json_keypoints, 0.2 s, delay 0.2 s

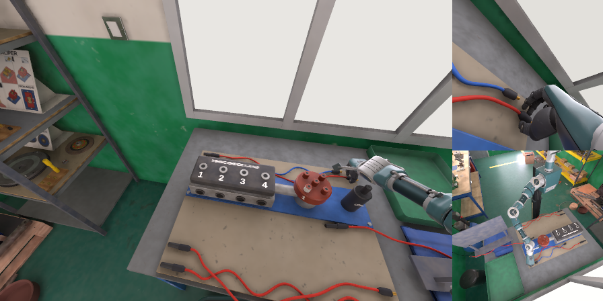R 564 -551 29, -3 -24 -97, 95 -32 5, 20, tips 15 29 125, 24 66 126, 6 61 125, -10 40 66, -21 39 59. Base. Camera 131 -5 681, 67 0 -74, -1 -100 0
{"arm": {"points": [567.3, -522.4, 145.3, 544.9, -544.4, 27.8, 582.8, -557.2, 29.7], "thumb": [14.8, 28.5, 124.7], "index": [23.9, 66.2, 126.2], "middle": [6.1, 61.0, 125.5], "ring": [-9.9, 40.1, 65.8], "little": [-21.3, 38.9, 59.3]}, "base": [0.0, 0.0, 0.000]}

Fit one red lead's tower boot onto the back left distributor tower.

{"arm": {"points": [565.6, -522.2, 138.7, 549.5, -547.0, 21.8, 572.0, -554.5, 22.7], "thumb": [14.8, 29.5, 124.8], "index": [24.2, 55.1, 125.7], "middle": [6.1, 60.5, 124.8], "ring": [-10.0, 40.1, 65.1], "little": [-21.0, 39.0, 59.2]}, "base": [0.0, -0.1, 0.000]}
